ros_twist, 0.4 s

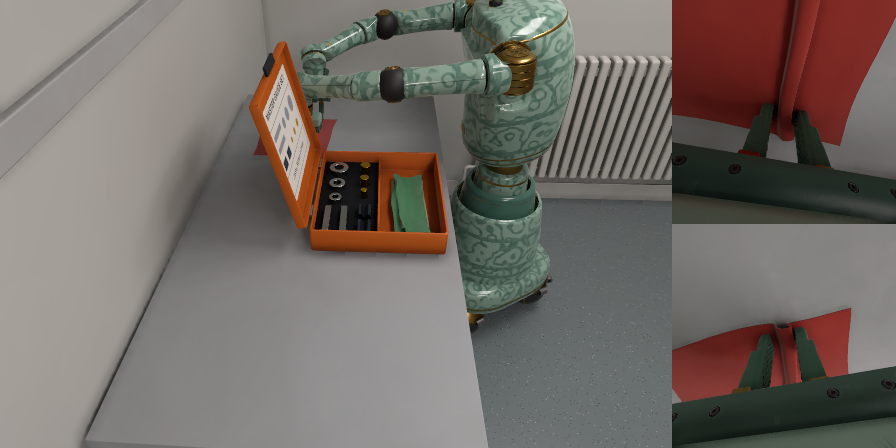R 648 -78 14, 0 0 -100, -99 14 0, 25. L 673 135 13, 0 1 -100, -99 14 0, 25. Base. Camera 517 1569 861, 4 -78 -62, -100 -3 -2

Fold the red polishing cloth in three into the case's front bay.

right_twist: {linear: {x: -0.002, y: 0.002, z: 0.000}, angular: {x: 0.00, y: 0.00, z: 0.00}}
right_gripper: {position: 0.022}
left_twist: {linear: {x: 0.000, y: -0.002, z: 0.000}, angular: {x: 0.00, y: 0.00, z: -0.01}}
left_gripper: {position: 0.022}
cmd_vel: {linear: {x: 0.000, y: 0.000}, angular: {z: 0.000}}
